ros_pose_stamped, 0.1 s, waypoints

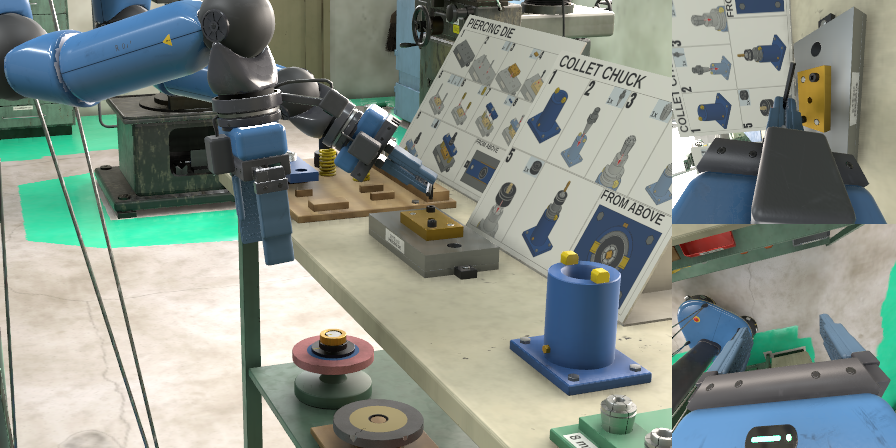R 574 -283 139, 13 -1 -99, 64 -76 9, 94. L 593 190 91, 83 18 -52, -51 -13 -85, 5. Base. Camera 1061 -1270 489, -37 88 -29, 92 38 0
right_pose: {position: {x: 0.5740, y: -0.2833, z: 0.1393}, orientation: {x: 0.937, y: 0.344, z: 0.058, w: 0.026}}
right_gripper: {position: 0.0940}
left_pose: {position: {x: 0.5926, y: 0.1897, z: 0.0914}, orientation: {x: -0.684, y: 0.541, z: -0.313, w: 0.376}}
left_gripper: {position: 0.0054}
base: {forward: 0.0000, left: 0.0000, turn_left: 0.000}

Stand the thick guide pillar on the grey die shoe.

right_pose: {position: {x: 0.5740, y: -0.2835, z: 0.1391}, orientation: {x: 0.937, y: 0.344, z: 0.058, w: 0.026}}
left_pose: {position: {x: 0.5905, y: 0.1901, z: 0.0890}, orientation: {x: -0.682, y: 0.544, z: -0.312, w: 0.376}}
left_gripper: {position: 0.0000}
base: {forward: 0.0002, left: -0.0004, turn_left: 0.000}
